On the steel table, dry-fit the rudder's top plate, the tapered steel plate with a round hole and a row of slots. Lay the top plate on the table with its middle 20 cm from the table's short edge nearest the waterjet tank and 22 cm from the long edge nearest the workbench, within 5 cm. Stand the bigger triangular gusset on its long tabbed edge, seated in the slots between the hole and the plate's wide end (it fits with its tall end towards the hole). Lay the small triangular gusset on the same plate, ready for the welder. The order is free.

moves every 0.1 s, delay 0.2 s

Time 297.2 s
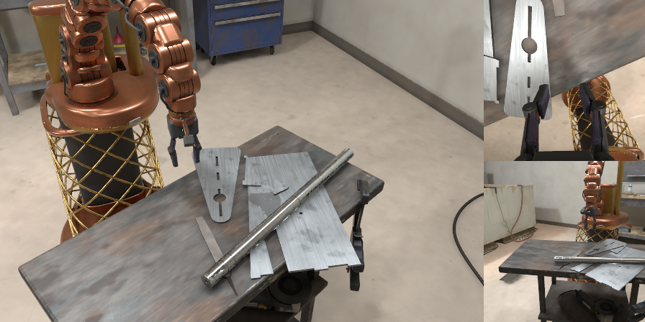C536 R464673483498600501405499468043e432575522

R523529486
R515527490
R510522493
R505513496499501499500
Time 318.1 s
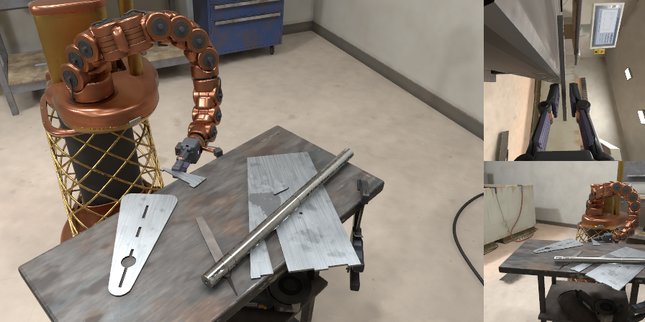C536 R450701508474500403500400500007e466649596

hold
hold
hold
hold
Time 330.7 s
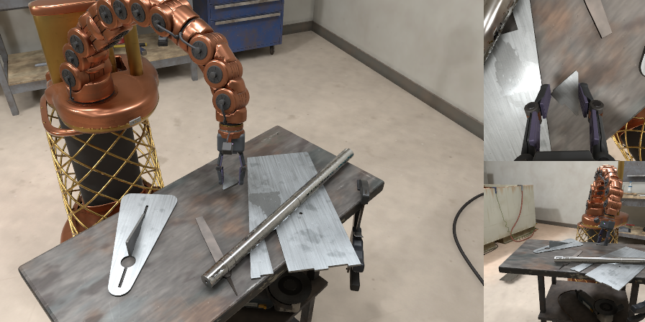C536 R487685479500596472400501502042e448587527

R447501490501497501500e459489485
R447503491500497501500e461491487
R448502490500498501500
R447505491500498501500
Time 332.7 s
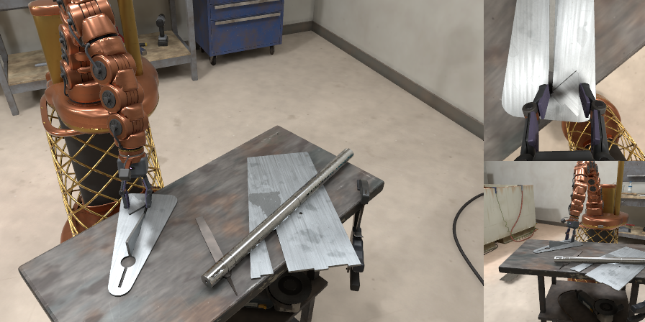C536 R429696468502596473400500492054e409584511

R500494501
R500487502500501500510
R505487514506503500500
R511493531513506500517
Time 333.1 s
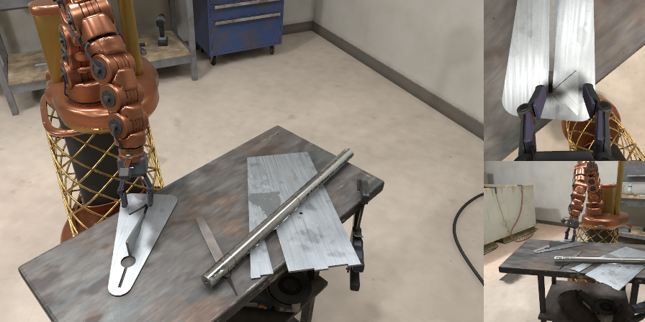C536 R429694468502596472400500492057e408582512

R515501540518508500500
R516506541519508500500
R512512529514506500500
R505518513507503500500
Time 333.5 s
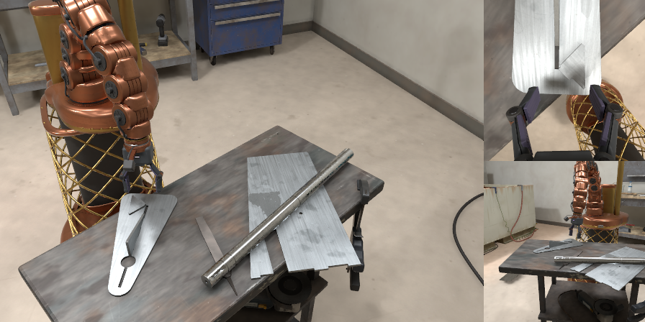C536 R433692481500600490400500501074e407582511

R501518502
R500512499
R499506497500499500500
R497502493
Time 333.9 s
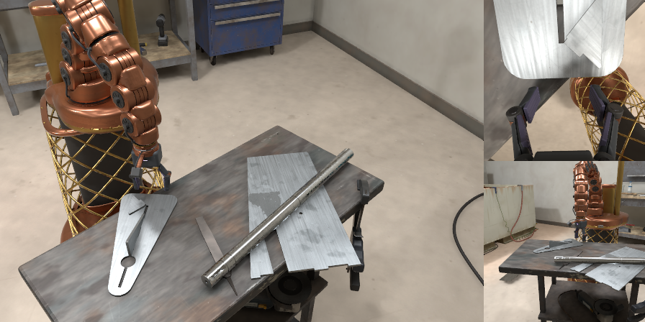C536 R435699486500600500400500505074e409587509

R496500490500498500500
R496500490500498500500e492505493
R497500488500497500500
R497500485499496500500
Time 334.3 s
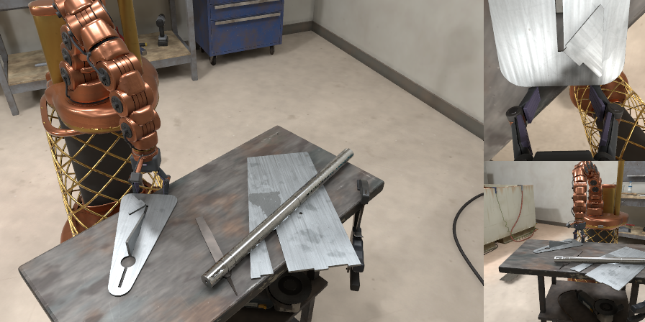C536 R434700484500600500400500503074e407588506

R496500482499495500500
R494500480500494500500
R493501475499493499500
R492501471498491499500
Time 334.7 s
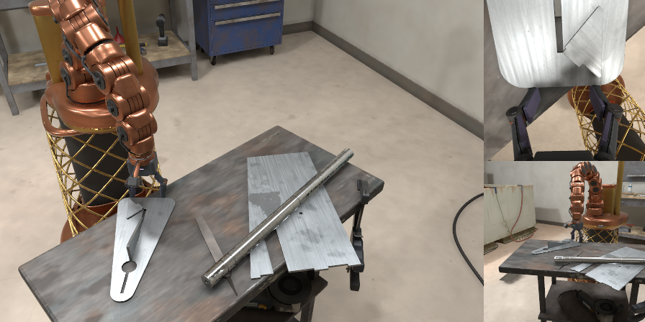C536 R433700479499600501400499499075e405590503

R493500471498491500500
R494500471498491500500
R494499470499491500500
R494499472499490500500
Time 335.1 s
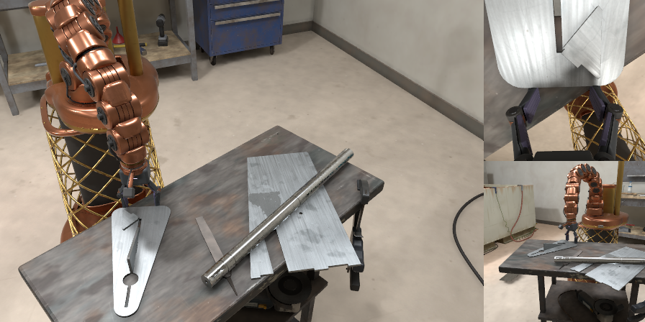C536 R430700468500600501401500489074e403594499

R496499473499491500500
R498499477499493500500
R500499483498495500500
hold
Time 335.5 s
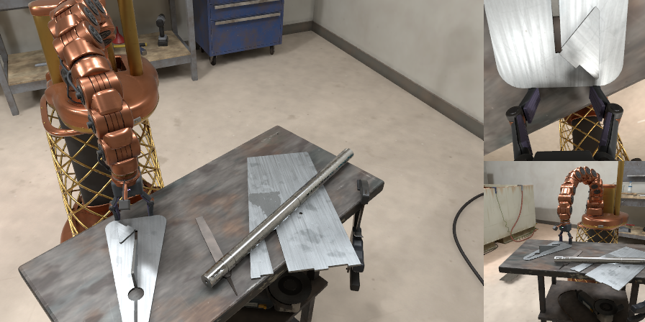C536 R427700458500600502402500478074e404598495

hold
hold
R499496502
R498490506499499500507
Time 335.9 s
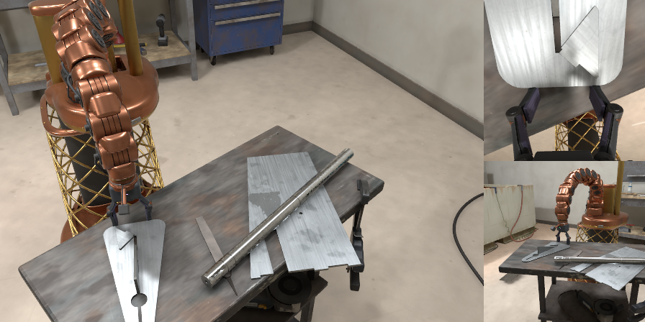C536 R427700455500600501403500475075e405598495

R495480513
R493471517500499500514
R491464519
R491462521501500500508
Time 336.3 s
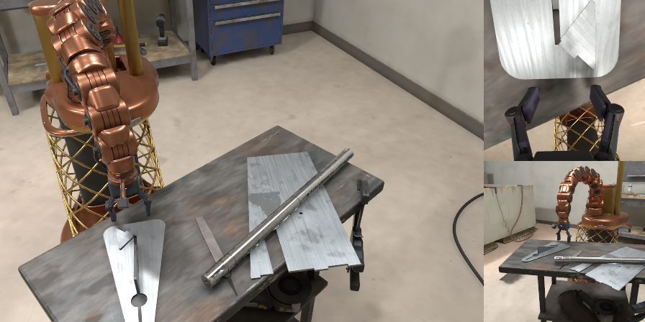C536 R426694459500600499403500475082e400590498

R491463520
R492467517501500500505
R494475514
R496483509
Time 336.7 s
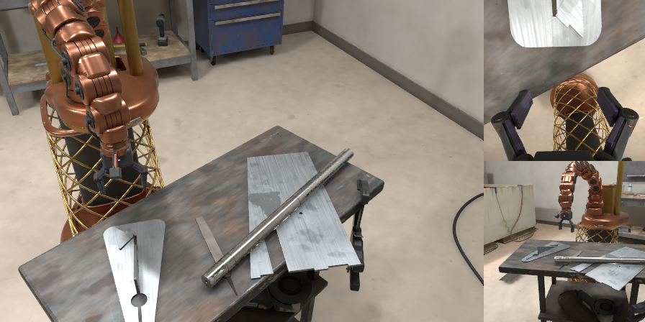C536 R422678467500600499403500474094e392577506

R498491504
hold
hold
hold
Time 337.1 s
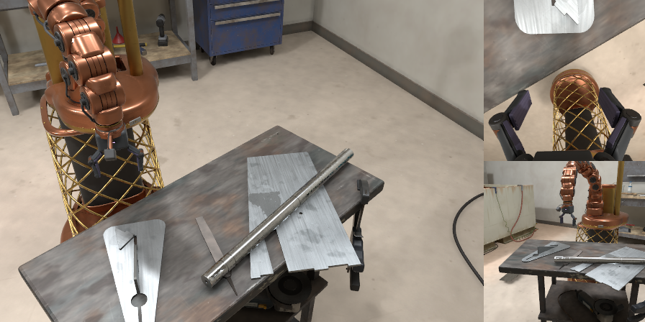C536 R420672470500600499403500474096e390574508

hold
hold
hold
hold
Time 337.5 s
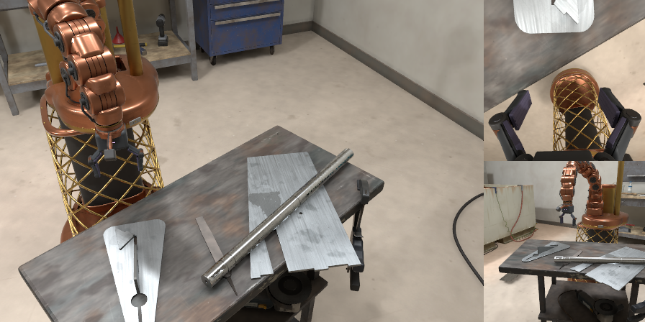C536 R420672470500600500403500474096e390574508

hold
hold
hold
hold
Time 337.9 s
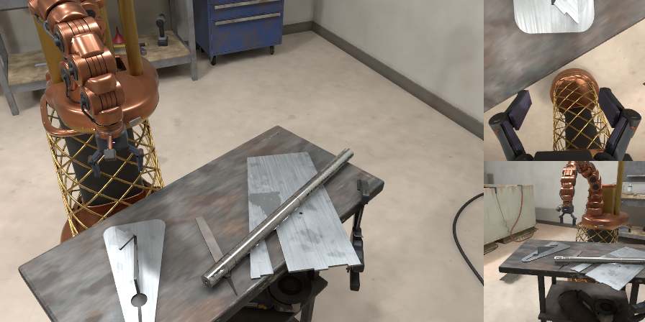C536 R420672470500600500403500474096e390574508

done
